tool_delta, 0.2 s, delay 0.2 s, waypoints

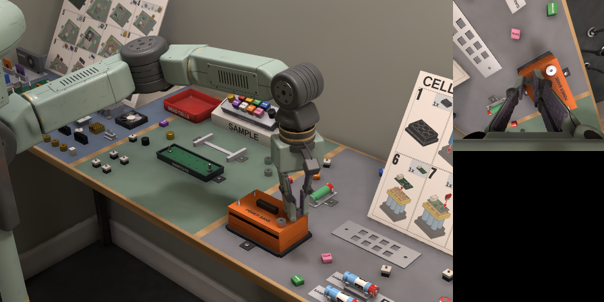R 94 783 1172, 0 100 0, -96 0 -26, 15. Base. Camera 856, -2 49 87, 100 5 0

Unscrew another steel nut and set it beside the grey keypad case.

R500500500500500390493 B499500500
